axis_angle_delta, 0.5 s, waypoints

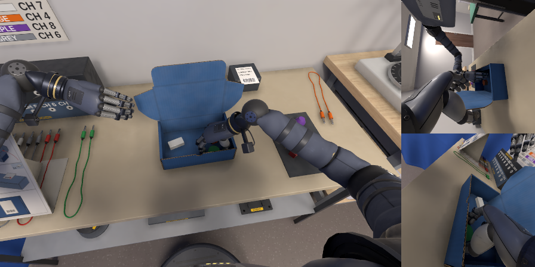R 469 -110 22, 0 0 -100, 25 97 0, 54, tips 15 12 124, 24 81 125, 6 81 126, -10 40 64, -22 40 58. L 546 160 199, 39 -60 -69, 74 65 -15, 65, tips 15 -7 124, 21 -87 126, 4 -87 126, -13 -87 122, -28 -89 109. Camera 123 -11 617, 58 -9 -81, -15 -99 0

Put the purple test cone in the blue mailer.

right position: 0.1 0.9 8.2; gripper: 5.4; thumb: 0.0 0.0 0.0; index: 0.0 0.0 0.0; middle: 0.0 0.0 0.0; ring: 0.0 0.0 0.2; little: 0.0 -0.1 0.1
left position: 0.0 0.0 0.0; gripper: 6.5; thumb: 0.0 0.0 0.0; index: 0.0 0.0 0.0; middle: 0.0 0.0 0.0; ring: 0.0 0.0 0.0; little: 0.0 0.0 0.0
